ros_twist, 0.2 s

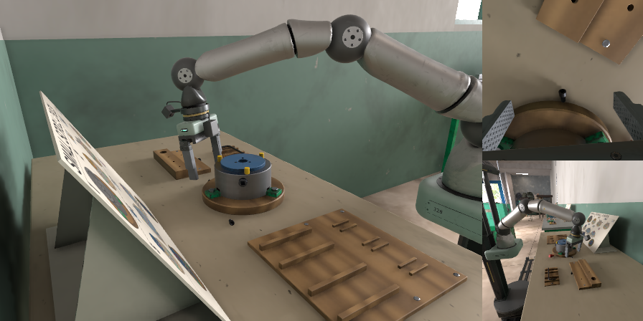R 591 -357 46, -9 13 -99, -83 -56 0, 108. Camera 905 367 348, -47 -82 -35, -86 50 -2

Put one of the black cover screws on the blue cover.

twist: {linear: {x: 0.000, y: -0.001, z: -0.047}, angular: {x: 0.02, y: -0.01, z: 0.00}}
gripper: {position: 0.068}
